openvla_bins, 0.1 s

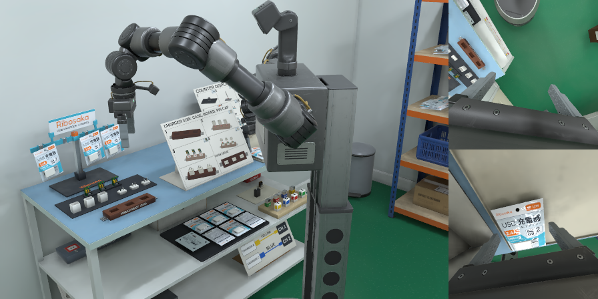R 163 -13 2313, 19 96 19, 73 -27 63, 101. L -279 -39 1365, 2 93 38, 4 37 -93, 110. Base. Camera 1703, -2 -93 -38

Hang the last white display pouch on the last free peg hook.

129 130 130 128 128 128 235 128 128 128 128 128 128 255 128 128 128
